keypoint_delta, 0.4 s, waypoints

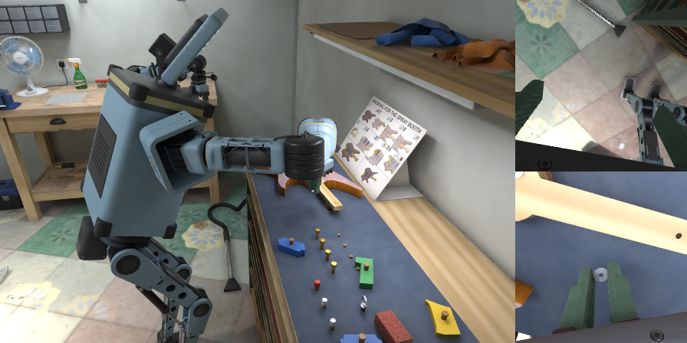R 183 629 1077, 0 100 0, 69 0 -72, 14. L -270 521 1644, 1 100 1, 50 0 -87, 110. Base. Camera 711, -1 46 89, 100 2 0

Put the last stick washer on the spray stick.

R510500585511499492491499512 L500500500500500500500500500 B500500500
